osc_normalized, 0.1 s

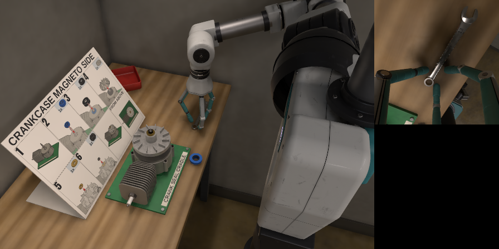R 307 -430 16, 0 0 -100, -100 1 0, 35, tips 0 -24 200, 21 12 199, -21 12 199. Base. Camera 81 346 815, 23 -67 -71, -94 -33 0

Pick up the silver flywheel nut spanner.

[0.001, 0.000, -0.007, 0.000, 0.000, 0.000, 0.59, 0.000, 0.000, 0.000, 0.000, 0.000, 0.000, 0.000, 0.000, 0.000, 0.000, 0.000, 0.000]
